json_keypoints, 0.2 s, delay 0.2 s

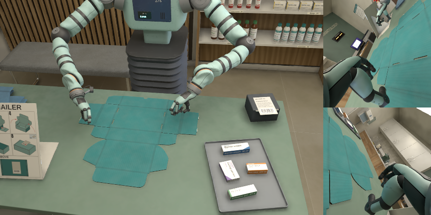R 620 -194 73, 45 13 -88, 66 61 43, 28, tips 13 11 91, 13 68 92, 5 37 63. L 511 189 66, 27 -8 -96, -68 69 -25, 28, tips 13 -11 91, 13 -67 91, 5 -37 63. Base. Camera 1462 310 967, -73 -15 -67, -17 98 -4
{"right": {"points": [566.5, -210.1, 179.0, 604.5, -209.1, 62.6, 636.4, -179.5, 83.3], "thumb": [13.1, 11.4, 91.0], "index": [12.9, 67.7, 91.6], "middle": [4.7, 36.8, 62.6]}, "left": {"points": [479.3, 198.7, 181.4, 495.0, 205.3, 60.3, 527.4, 172.1, 72.2], "thumb": [12.9, -11.5, 90.9], "index": [13.0, -67.1, 91.3], "middle": [4.7, -36.9, 62.6]}, "base": [0.0, 0.0, 0.000]}

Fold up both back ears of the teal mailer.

{"right": {"points": [564.7, -210.9, 180.2, 602.7, -208.7, 64.2, 626.3, -174.6, 81.3], "thumb": [13.1, 13.1, 90.5], "index": [13.2, 65.7, 91.8], "middle": [5.7, 36.8, 62.6]}, "left": {"points": [500.8, 199.9, 182.0, 523.3, 205.1, 62.1, 546.8, 167.5, 73.6], "thumb": [13.0, -12.2, 90.3], "index": [12.9, -65.7, 91.8], "middle": [5.7, -36.9, 62.6]}, "base": [-0.1, -0.2, 0.000]}
